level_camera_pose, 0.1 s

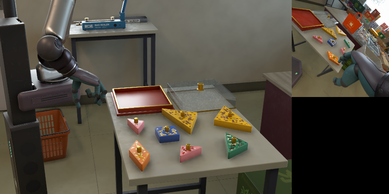R -196 535 1220, 0 100 0, 90 0 43, 53, tips 15 12 124, 24 78 125, 6 82 125, -10 40 66, -21 39 60. Base. Camera 792, 0 39 92, 100 0 0
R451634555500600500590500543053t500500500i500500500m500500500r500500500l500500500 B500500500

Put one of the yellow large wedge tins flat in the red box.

R465639564500600501592500540037t500510500i500495500m500491500r500501500l501500500
